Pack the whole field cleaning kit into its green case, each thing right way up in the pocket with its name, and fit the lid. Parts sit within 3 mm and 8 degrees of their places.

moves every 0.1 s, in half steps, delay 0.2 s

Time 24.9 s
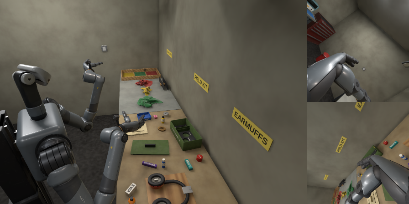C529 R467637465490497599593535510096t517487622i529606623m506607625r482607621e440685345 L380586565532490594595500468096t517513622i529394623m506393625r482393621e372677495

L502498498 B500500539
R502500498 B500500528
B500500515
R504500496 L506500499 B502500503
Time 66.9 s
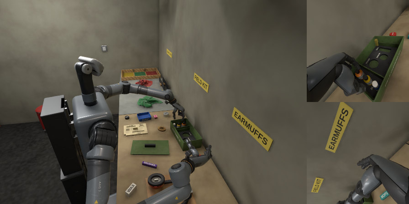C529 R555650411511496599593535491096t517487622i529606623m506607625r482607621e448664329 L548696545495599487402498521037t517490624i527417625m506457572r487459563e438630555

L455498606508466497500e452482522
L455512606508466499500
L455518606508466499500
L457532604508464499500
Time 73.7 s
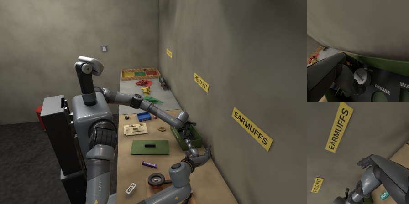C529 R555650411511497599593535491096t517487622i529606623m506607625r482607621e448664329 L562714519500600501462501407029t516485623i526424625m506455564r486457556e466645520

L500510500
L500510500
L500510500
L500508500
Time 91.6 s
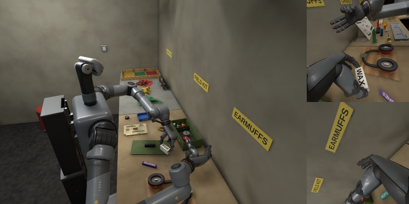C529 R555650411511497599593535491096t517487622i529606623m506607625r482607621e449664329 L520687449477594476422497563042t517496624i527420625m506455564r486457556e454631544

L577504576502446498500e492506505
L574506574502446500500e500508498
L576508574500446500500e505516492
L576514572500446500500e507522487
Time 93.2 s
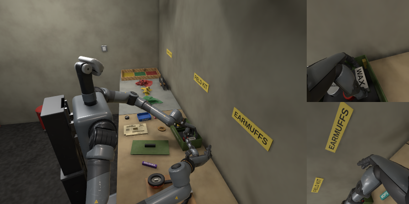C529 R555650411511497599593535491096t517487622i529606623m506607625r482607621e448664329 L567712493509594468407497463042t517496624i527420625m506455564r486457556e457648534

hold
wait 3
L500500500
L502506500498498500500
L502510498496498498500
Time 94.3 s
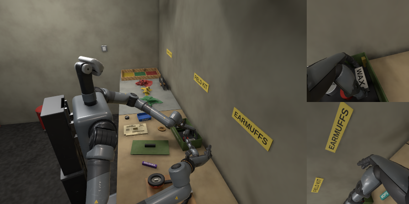C529 R555650411511497599593535491096t517487622i529606623m506607625r482607621e448664329 L567714493510594466407496463042t517496624i527420625m506455564r486457556e457649533

L500510500e502498498
L500510500
L498512500
L500508500
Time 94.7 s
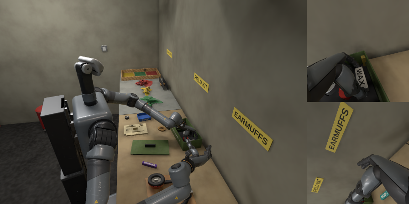C529 R555650411511497599593535491096t517487622i529606623m506607625r482607621e449664329 L567716493510593466407496463042t517496624i527420625m506455564r486457556e457649532

hold
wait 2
L498500500t501490500i499509499
L498502500t501500500i500501500
L500500500t500501500i500499500
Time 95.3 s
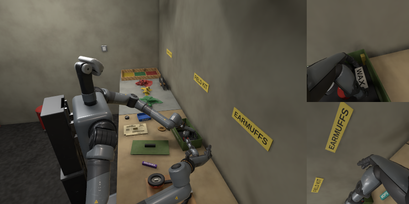C529 R555650411511497599593535491096t517487622i529606623m506607625r482607621e448664329 L567718493510593466407496463042t517496624i527420625m506455564r486457556e457650532

Lt500502500i500499500
L500496500t500502500i500498500
L500494500t500502500i500497500
L500480500t500503500i500497500
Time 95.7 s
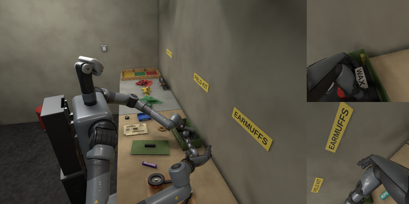C529 R555650411511497599593535491096t517487622i529606623m506607625r482607621e448664329 L567718493510593466407496463045t517499624i527418625m506455564r486457556e457650532

L498464500t500501500i500493500m500501504r500501504
L498448500m500500506r500503506
L500440500t500498500m500500506r500503507
L500444500t500497500i500498500m500500506r500501506e500468518
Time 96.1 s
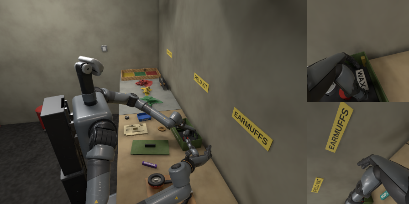C529 R555650411511497599593535491096t517487622i529606623m506607625r482607621e448664329 L567713493510593466407496463050t516501624i527413625m506456566r487458558e457647534

L500456500m500500505r500500504
L500476500m500501504r500500503
hold
hold
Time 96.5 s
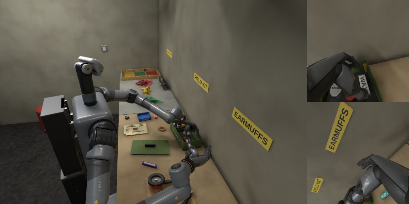C529 R555650411511496599593535491096t517487622i529606623m506607625r482607621e449664329 L567702493510593466407496463049t517498624i528410625m506456573r487460565e457642537

L500482500t500503500i500497500m500500501
L496464504500498500500t500504500i500496500
L490458525500494500500
L482464548498490500500
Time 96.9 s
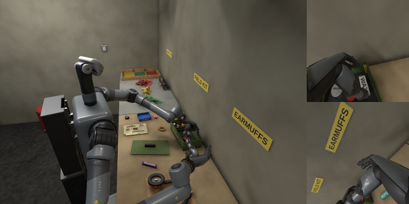C529 R555650411511497599593535491096t517487622i529606623m506607625r482607621e449664329 L567699493510593466407496463051t517500624i528408625m506456575r487460566e457641538

L472472569496480498500
L465480581494472499500e452492544
L459486586494468499500e449494542
L457488584496468498500e445496539
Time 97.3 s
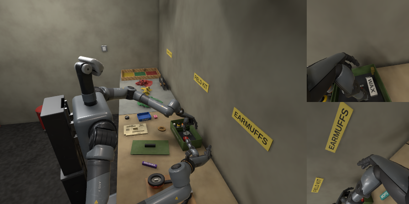C529 R555650411511496599593535491096t517487622i529606623m506607625r482607621e448664329 L564692502514593465411496455054t517502624i528406625m506456575r487460566e451639544

L451494580496468498500e441498537
L448494579496468498500e441496533
L442496575496468498500e438500529
L440496571496468496500e436496527
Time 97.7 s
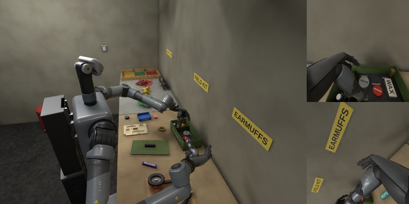C529 R555650411511496599593535491096t517487622i529606623m506607625r482607621e449664329 L553689523525591467427495432054t517502624i528406625m506456575r487460566e436638554

L433502568496468496500e432492526
L431502564496468496500
L429502560498468496500
L424504557498468496500
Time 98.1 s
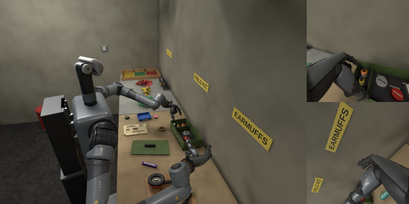C529 R555650411511497599593535491096t517487622i529606623m506607625r482607621e449664329 L540689538535589471445495417054t517502624i528406625m506456575r487460566e421637560

L422504553498468496500
L420506549498468496500
L418506545498468496500e436472505
L415508541498468496500e438464503
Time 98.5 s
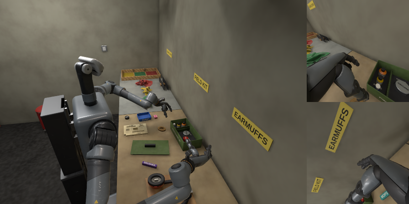C529 R555650411511497599593535491096t517487622i529606623m506607625r482607621e449664329 L524689551544587479467494406054t517502624i528406625m506456575r487460566e405634562

L415508537498468496500
L415510535498466496500
L415510533498466496500
L412512531500468496500
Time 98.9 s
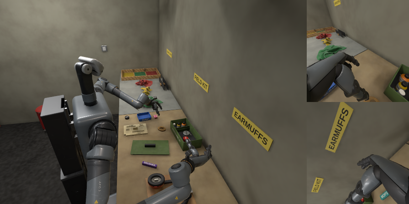C529 R555650411511496599593535491096t517487622i529606623m506607625r482607621e449664329 L505691560551585489490493401054t517502624i528406625m506456575r487460566e392627562

L410512530500468496500
L416512525500468496500
L435510518500476496500
L455508512500484498500
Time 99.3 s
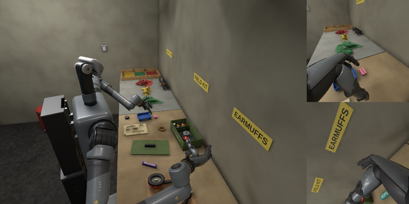C529 R555650411511497599593535491096t517487622i529606623m506607625r482607621e449664329 L489693566555583500512492401054t517502624i528406625m506456575r487460566e384619561

L465506511500486500500
L467508509500488500500e487498493
L467508509500488498500e471512492
L460508507500486498500e461532487
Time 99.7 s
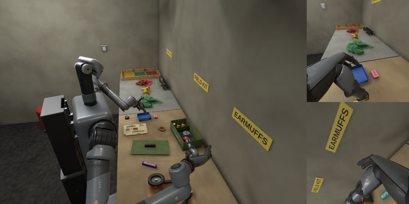C529 R555650411511497599593535491096t517487622i529606623m506607625r482607621e449664329 L477695569556582508526492404054t517502624i528406625m506456575r487460566e380613559

L453508510502484498500e452534484
L451512510502482498500e456536482
L449512512502480496500e452538480
L435516514502476496500e439550467
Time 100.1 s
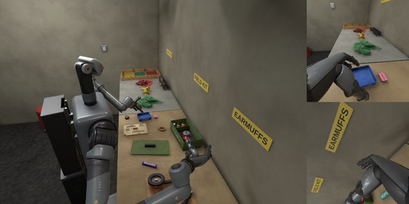C529 R555650411511496599593535491096t517487622i529606623m506607625r482607621e448664329 L469696572556581514536492407054t517502624i528406625m506456575r487460566e372618556

L417522515502470496500e426562452
L409526516502466496500e422578436
L409530514504466496500e425586422
L415536513504470496500e436586413
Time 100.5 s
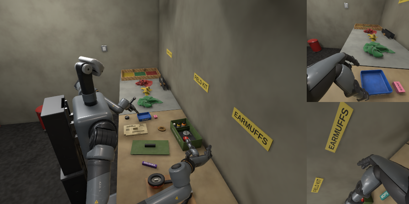C529 R555650411511497599593535491096t517487622i529606623m506607625r482607621e448664329 L452700576555579527554491417054t517502624i528406625m506456575r487460566e355632545

L425542510504474496500e448578410
L439546509502482498500e465566417
L456546506500490500500e478552432
L474540504500496500500e492538455
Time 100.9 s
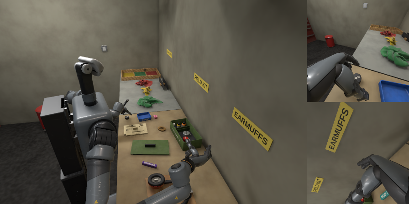C529 R555650411511497599593535491096t517487622i529606623m506607625r482607621e449664329 L434708579550577540570491430054t517502624i528406625m506456575r487460566e343649527

L492530501e500530472
L500516500e502522482
L500506500500498500500e503516486
Le501510492
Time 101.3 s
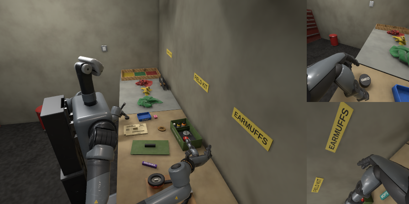C529 R555650411511497599593535491096t517487622i529606623m506607625r482607621e449664329 L429715580549577541572491432054t517502624i528406625m506456575r487460566e342656519

L500500500
hold
hold
hold
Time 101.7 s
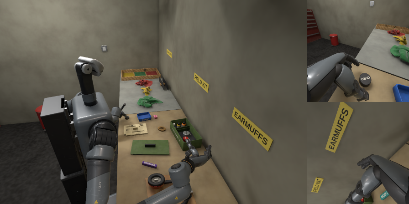C529 R555650411511497599593535491096t517487622i529606623m506607625r482607621e449664329 L429716580549577542573491432054t517502624i528406625m506456575r487460566e342657518

L506506503t500497500i499504500e506510496
L511516509t500491500i499509500e513524491
L515522513t500489500i499512500e517536485
L515524515502502500500t500489500i499512500e520540480
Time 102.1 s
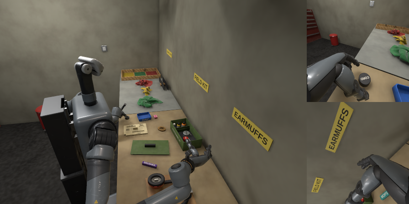C529 R555650411511497599593535491096t517487622i529606623m506607625r482607621e449664329 L430717580549577542573491432052t517501624i528408625m506456575r487460566e343658518

L513518511t500489500i499512500e516534481
L508512505t500490500i499512500e513524485
Lt500491500i499512500
Lt500493500i499505500
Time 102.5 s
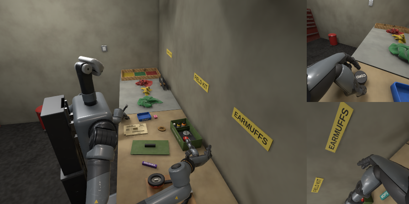C529 R555650411511497599593535491096t517487622i529606623m506607625r482607621e449664329 L433721583549576542572491432028t517485624i526425625m506456575r487460566e347667513

Lt500503500i500501500
Lt501496499i500507498m500500498r500500499
Lt501489498i499514496m500500497r500500497
Lt502483497i499517495
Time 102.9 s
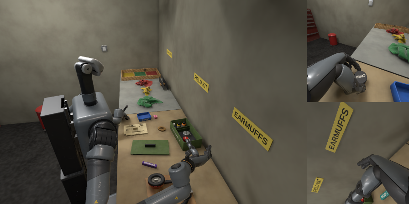C529 R555650411511497599593535491096t517487622i529606623m506607625r482607621e448664329 L433721583549576542572491432025t516484624i526430625m506456575r487460566e348667513

Lm500500497r500500497
Lt502481496i498518495m500500497r500500497
L502496500m500500497r500500497
L502478500498504500500m500500497r500500497e497504488
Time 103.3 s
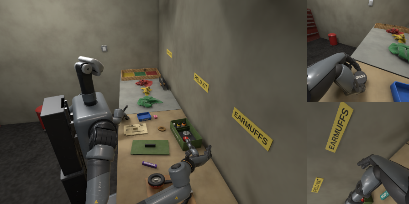C529 R555650411511497599593535491096t517487622i529606623m506607625r482607621e449664329 L433721583549576542572491432022t516483623i525431624m506456571r487460563e348667513

L504458498500510500500t504482497m500500497r500500497e490500479
L511452489500526498500e477478486
L521454482500540498500m500500497r500499498e464452503
L530462475500550500500e463440515
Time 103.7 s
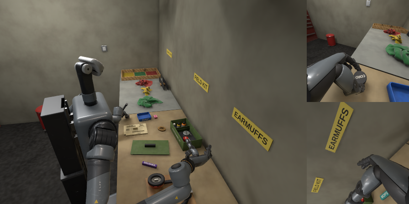C529 R555650411511497599593535491096t517487622i529606623m506607625r482607621e449664329 L435714582553576537565491425022t515482623i525431625m506456567r487460559e345665511

L537470469500554500500e470440521
L543476464500554500500m500499498r500499499e476444522
L545482462500554500500e484446527
L545486462500554498500e491448533
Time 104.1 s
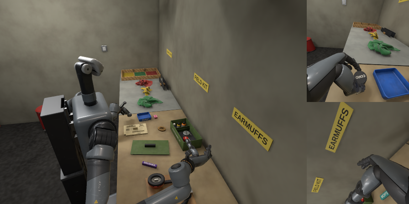C529 R555650411511497599593535491096t517487622i529606623m506607625r482607621e449664329 L442708576562577517537491407022t515482623i525431625m506456565r487459558e339656513

L545492462498554498500r500499499e500450542
L547496462498552500500e506450550
L549498464500552500500e519450559
L547502464500554500500
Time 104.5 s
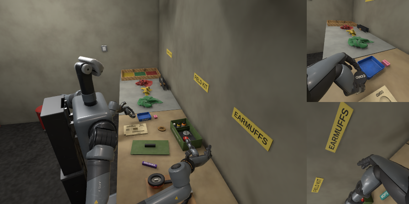C529 R555650411511496599593535491096t517487622i529606623m506607625r482607621e449664329 L452706566564577491497490401022t516482623i525431625m506455564r486458557e337645521

L549506462500554500500
L549510462500554500500
L549512464500552500500
L542520470500544500500
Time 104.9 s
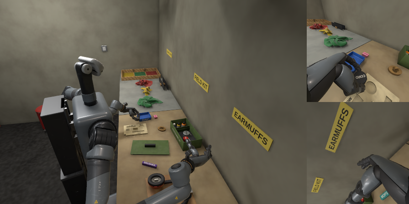C529 R555650411511497599593535491096t517487622i529606623m506607625r482607621e449664329 L462707557555577466458490410022t516482623i525431625m506455564r486457556e343635534

L532526477500532500500
L519528486500518500500
L508528495500508500500
L502518500
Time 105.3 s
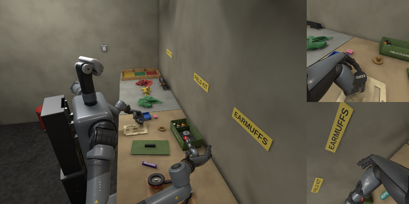C529 R555650411511497599593535491096t517487622i529606623m506607625r482607621e448664329 L470712550542577451433490426022t516482623i525431625m506455564r486457556e356631547

L500508500
hold
hold
hold
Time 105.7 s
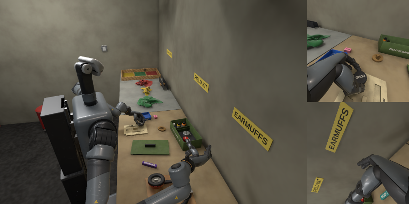C529 R555650411511497599593535491096t517487622i529606623m506607625r482607621e449664329 L471715549541577451432490427022t516482623i525431625m506455564r486457556e357633547

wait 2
L500502500
L500506500t505481497
L500508500
L500510500
L500512500
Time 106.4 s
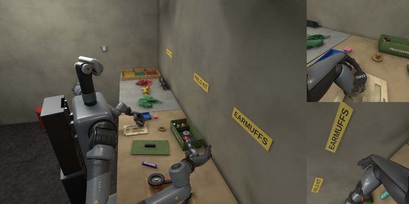C529 R555650411511497599593535491096t517487622i529606623m506607625r482607621e449664329 L471716549541577451432490427023t517482624i525431625m506455564r486457556e357634547

L500512502
L502510500
L500510500
L500510500
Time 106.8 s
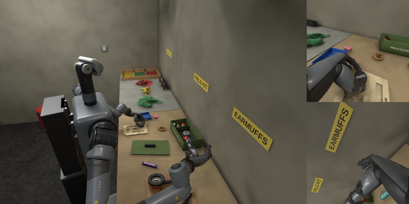C529 R555650411511497599593535491096t517487622i529606623m506607625r482607621e449664329 L471718550542577451432490427023t517482624i525431625m506455564r486457556e357636546

L500510500
L500508500
hold
hold
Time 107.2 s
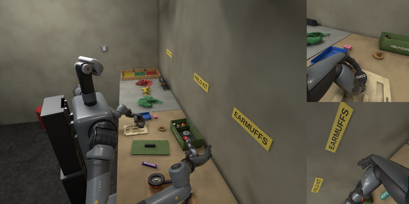C529 R555650411511497599593535491096t517487622i529606623m506607625r482607621e449664329 L471721550541577451432490427023t517482624i525431625m506455564r486457556e357638546

hold
L500502500t501491499i499510498
Lt499500500i500501500
L500500500t500501500i500499500
L500498500t500501500i500499500
Lt500502500i500498500
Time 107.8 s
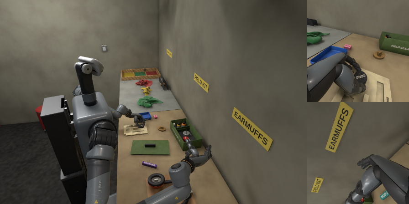C529 R555650411511497599593535491096t517487622i529606623m506607625r482607621e449664329 L471721550541577451432490427024t517483624i526431625m506455564r486457556e357638546

L500496500t500502500i500498500
L500490500t501505500i501492500m500501504r500501504
L500484500t500502500m500501507r500501505
L500482500t500500499i500495500m500502508r500501505
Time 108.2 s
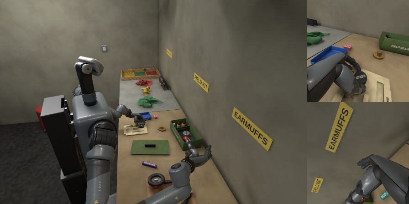C529 R555650411511497599593535491096t517487622i529606623m506607625r482607621e449664329 L471720550541577451432490427027t517486624i526428625m506455564r486457556e357638546

L500482500t500498500m500500506r500501506
Lm500500504r500501505
L500496500m500499503r500501504
L500498500
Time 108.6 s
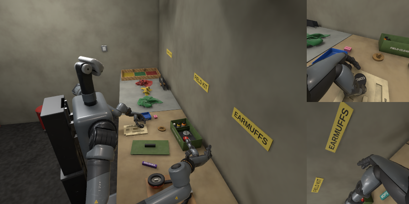C529 R555650411511497599593535491096t517487622i529606623m506607625r482607621e449664329 L471717549541577451432490427031t517487623i526421625m506457572r487459564e357635547

Lr500500501
L500496500t500503500i500497500
L500482502500502502500t500508500i501492500
L502466504502506502500t500514500i501487500
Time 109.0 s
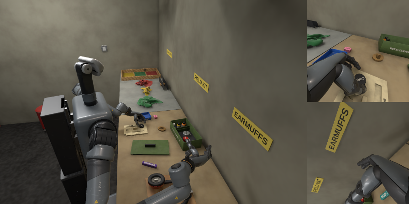C529 R555650411511497599593535491096t517487622i529606623m506607625r482607621e449664329 L471716549541577451432490427031t517486624i526421625m506456575r487460566e357634547

L509464507506516503500t500512500i501488500
L515472511511526507500
L519480514513530509500
L519486516513530507500
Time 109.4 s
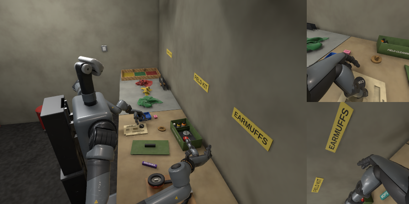C529 R555650411511496599593535491096t517487622i529606623m506607625r482607621e449664329 L472710550535579450427491433050t517499624i528408625m506456575r487460566e363622552

L515488515512524505500
L509490513510518503500
L509494509508516503500
L511494511508518503500e527486510
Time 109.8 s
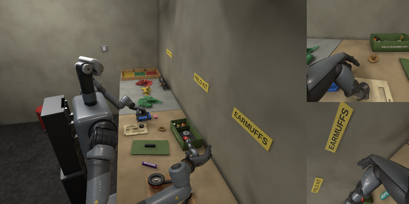C529 R555650411511497599593535491096t517487622i529606623m506607625r482607621e448664329 L475708553523585452416492446053t517501624i528407625m506456575r487460566e372613556

L515492517512522503500
L513496517512528505500
L517494517514530505500
L518494519516530503500
